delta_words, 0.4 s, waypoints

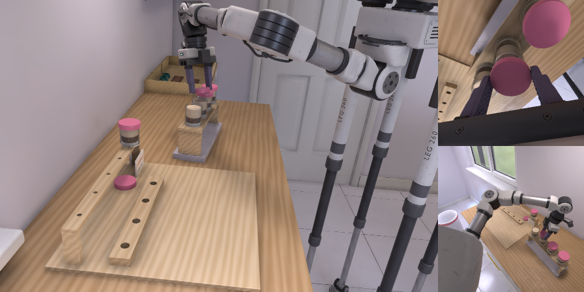R -35 315 1111, 16 97 -18, 75 0 66, 57. Base. Camera 515, 3 42 91, 100 -7 0

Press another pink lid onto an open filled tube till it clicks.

R left 4 down 11 away 3 close 12 B501500500
